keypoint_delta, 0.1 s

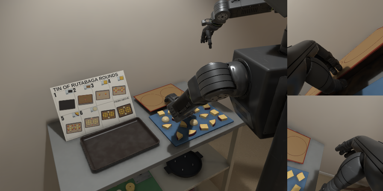R 307 353 1082, 0 100 0, -16 0 99, 81, tips 13 -10 103, 18 89 104, 3 90 105, -11 90 102, -24 88 86. L 127 744 1158, -38 69 62, 35 72 -60, 17, tips 13 -17 104, 18 -46 105, 3 -46 106, -10 -45 102, -24 -46 92. Base. Camera 781, -3 51 86, 100 6 0

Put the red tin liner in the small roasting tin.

R500500500500500500500500500 L500501500498496503501503497t500495500i500501500m500502499r500504500l501504500
